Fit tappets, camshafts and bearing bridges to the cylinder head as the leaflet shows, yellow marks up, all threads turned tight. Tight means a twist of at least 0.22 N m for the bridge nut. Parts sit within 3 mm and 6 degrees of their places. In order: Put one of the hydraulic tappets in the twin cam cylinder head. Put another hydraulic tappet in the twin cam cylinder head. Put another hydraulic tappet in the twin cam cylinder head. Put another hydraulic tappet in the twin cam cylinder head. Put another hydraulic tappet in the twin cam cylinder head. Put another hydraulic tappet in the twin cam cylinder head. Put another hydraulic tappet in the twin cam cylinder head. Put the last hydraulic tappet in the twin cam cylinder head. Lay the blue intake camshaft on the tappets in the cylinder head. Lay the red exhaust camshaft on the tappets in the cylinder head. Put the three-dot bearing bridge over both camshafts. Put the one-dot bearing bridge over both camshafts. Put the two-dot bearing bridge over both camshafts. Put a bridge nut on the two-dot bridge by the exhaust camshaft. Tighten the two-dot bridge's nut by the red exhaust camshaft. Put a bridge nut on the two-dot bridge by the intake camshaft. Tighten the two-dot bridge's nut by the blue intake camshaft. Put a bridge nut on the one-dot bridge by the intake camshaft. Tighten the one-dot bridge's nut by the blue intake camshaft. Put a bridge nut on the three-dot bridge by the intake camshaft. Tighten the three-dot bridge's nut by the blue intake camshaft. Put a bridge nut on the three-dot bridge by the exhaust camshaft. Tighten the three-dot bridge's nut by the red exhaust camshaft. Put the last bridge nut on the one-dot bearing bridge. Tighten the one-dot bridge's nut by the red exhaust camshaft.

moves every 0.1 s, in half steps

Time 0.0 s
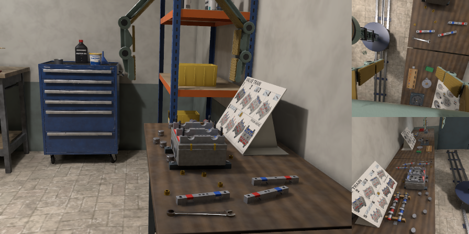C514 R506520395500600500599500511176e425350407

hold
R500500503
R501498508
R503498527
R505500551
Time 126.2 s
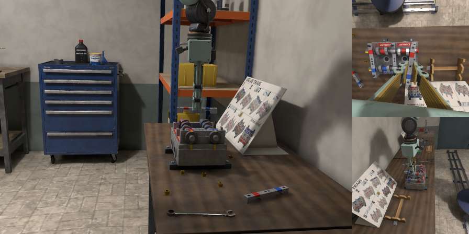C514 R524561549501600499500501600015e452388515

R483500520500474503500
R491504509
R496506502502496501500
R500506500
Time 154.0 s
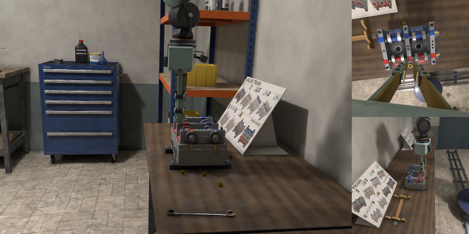C514 R508567527500600500493500400020e451382504

R500500500500420500500
R500500500500420500500
R500500500500418500500
R500500500500418500500
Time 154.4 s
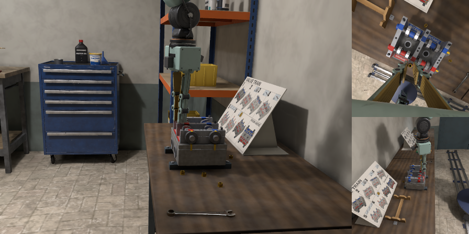C514 R508567527500600500551500414020e451382504

R500500500500420500500
R500500500500420500500
R500500500500418500500
R500500500498418499500
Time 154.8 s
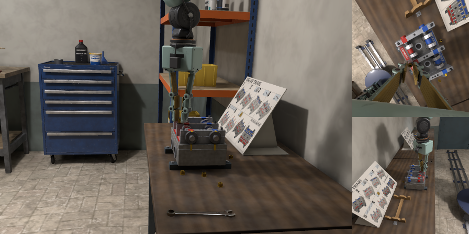C514 R508567527500600500591500458020e451382504

R500500500498420499500
R500500500500420500500
R501500498500418500500
R500500500500418500500
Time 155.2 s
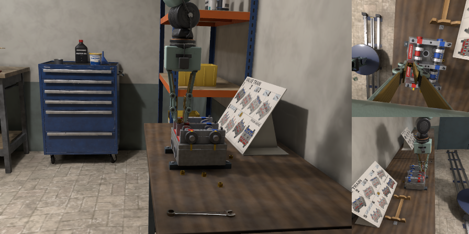C514 R509567527500600500599500517020e451382505

R500500500500418500500
R500500500500420500500
R500500500500420500500
R500500500500420500500
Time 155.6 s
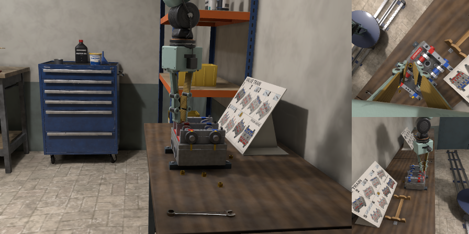C514 R508567527500600500572500570020e451382505

R500500500500428500500
R500500500500458500500
hold
hold
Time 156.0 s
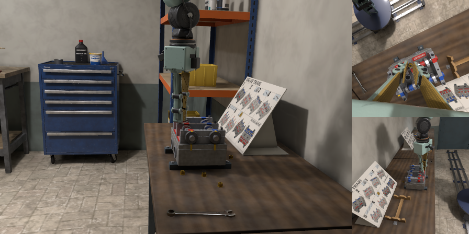C514 R508567527500600500544500590020e451382505

R500500500500502500480
hold
hold
hold
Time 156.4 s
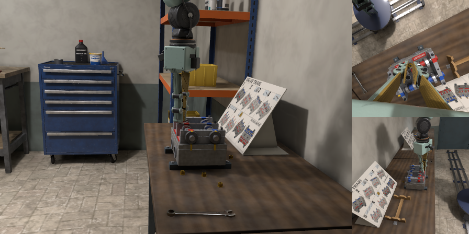C514 R509567527501600500545500589013e451382505

hold
hold
R498500499500510500500
R498500499500540500500
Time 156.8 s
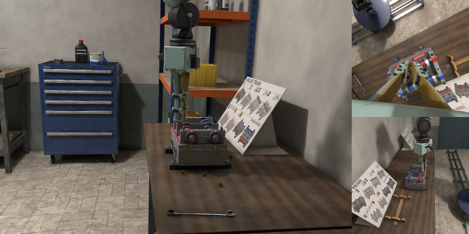C514 R509567527501600500547500588012e451382505

R498500499500570500500
R498500499500582500500
R500500500500584500500
R500500500502584501500
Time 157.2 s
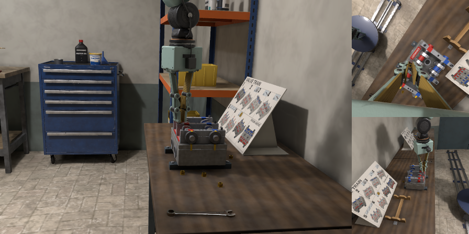C514 R508567527501600500587500550012e451382505

R500500500502584501500
R500500500500584500500
R500500500500584500500
R500500500500584500500
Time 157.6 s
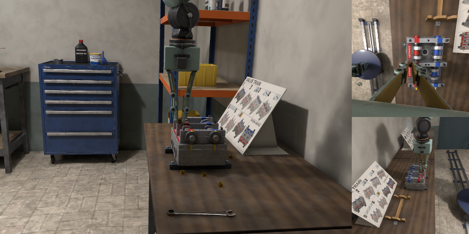C514 R508567527501600500600499490012e451382505

R501500498502584501500
R500500500500584500500
R501500498500584500500
R500500500500584500500
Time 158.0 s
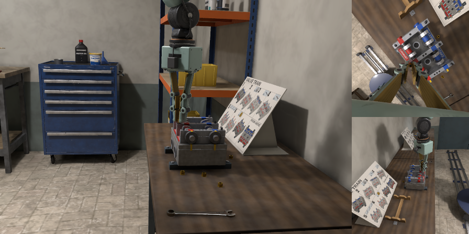C514 R508567527500600500575500434012e451382505

R501500498500582500500
R501500498500582500500
R501500498500584500500
R501500498500584500500
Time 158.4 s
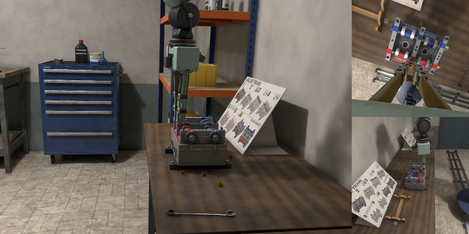C514 R508567527500600500523500403012e451382505

R501500498500584500500
R501500498500584500500
R501500498500584500500
R501500498500582500500
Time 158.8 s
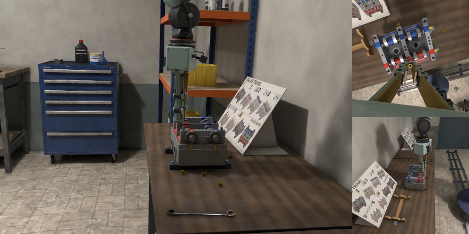C514 R508567527500600500469500405012e451382505

R501500498500582500500
R501500498498584499500
R501500498498584499500
R501500498500584500500
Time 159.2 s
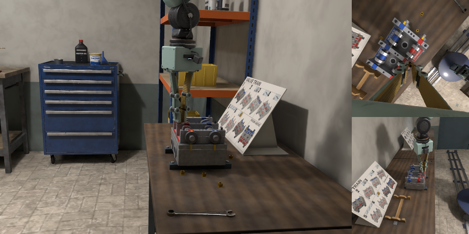C514 R508567528500600500415500447012e451382505

R500500497500584500500
R500500497500582500500
R500500497498582499500
R500500497500584500500
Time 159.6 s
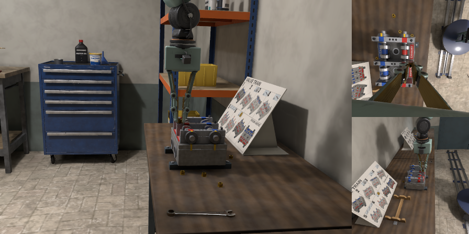C514 R508567528500600500400500506012e451382505

R500500497500584500500
R500500497500584500500
R500500497498584499500
R500500497500582500500
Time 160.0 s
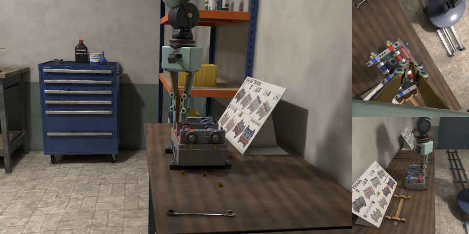C514 R508567528501600500422500563012e451382505

R500500497500568500500
R500500497500536500500
hold
hold
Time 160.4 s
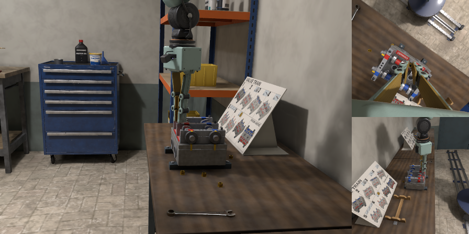C514 R509567527501600501446500584012e451382504

R500500497499498502510
R500500497499498502508
hold
hold
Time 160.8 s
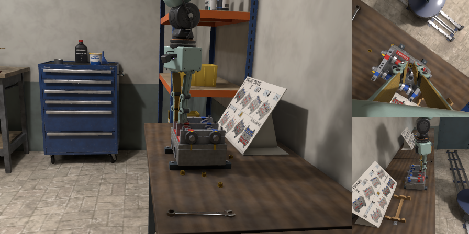C514 R508567527500600500445500584021e451382504

R500500500500496500500
R500500500500470500500
R500500500500436500500
R500500500500418500500
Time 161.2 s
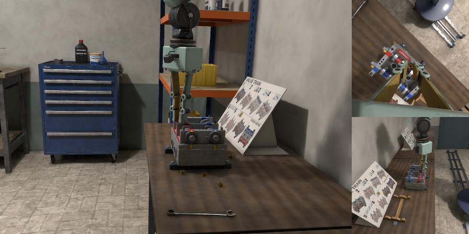C514 R509567527500600500428500569020e451382504

R499500502500416500500
R500500500500418500500
R500500500500416500500
R500500500500416500500
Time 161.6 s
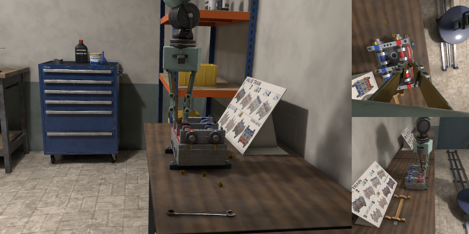C514 R508567527500600500402500522021e451382504

R500500500500416500500
R500500500500418500500
R500500500500418500500
R500500500500416500500
